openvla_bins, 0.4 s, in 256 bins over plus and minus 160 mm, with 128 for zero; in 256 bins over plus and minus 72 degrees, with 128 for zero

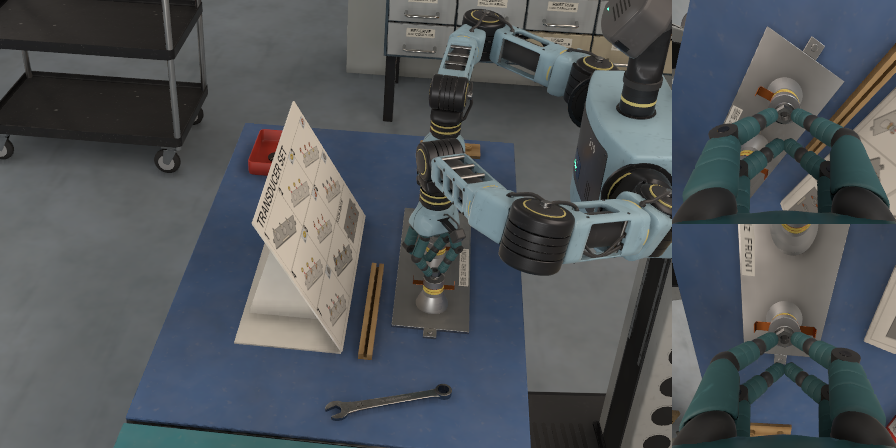R 210 -68 1962, -2 82 58, -100 -2 0, 12, tips 19 -13 131, 19 15 131, -19 7 128, -19 -6 128. L 173 70 1766, -2 82 58, -91 22 -34, 12, tips 18 15 130, 19 -14 131, -19 -6 128, -19 6 128. Base. Camera 1164, 2 -82 -58

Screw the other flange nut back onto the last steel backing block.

137 133 122 127 197 177 1 128 128 128 128 128 128 128 128 128 128 128 128 139 131 125 126 201 179 0 128 128 128 128 128 128 128 128 128 128 128 128 128 128 128
